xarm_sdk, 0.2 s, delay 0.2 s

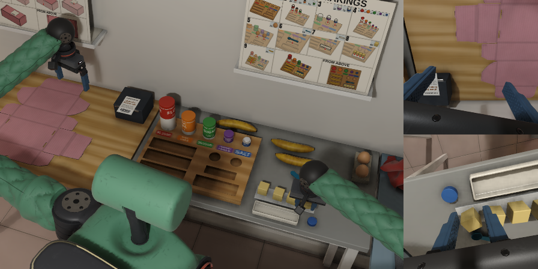R 554 -260 65, 19 6 -98, -25 97 0, 39. L 480 616 244, 0 0 -100, 0 100 0, 110. Camera -393 -442 1359, 58 35 -73, 52 -85 1
right.set_servo_cartesian([554.1, -260.4, 64.8, 179.7, 11.7, -165.3])
right.set_gripper_position(305)
left.set_servo_cartesian([480.0, 616.3, 243.8, 179.9, -0.1, -180.0])
left.set_gripper_position(850)

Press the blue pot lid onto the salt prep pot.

right.set_servo_cartesian([541.3, -299.9, 44.7, 180.0, 11.5, -165.3])
left.set_servo_cartesian([480.0, 616.3, 243.7, 179.9, -0.1, -180.0])
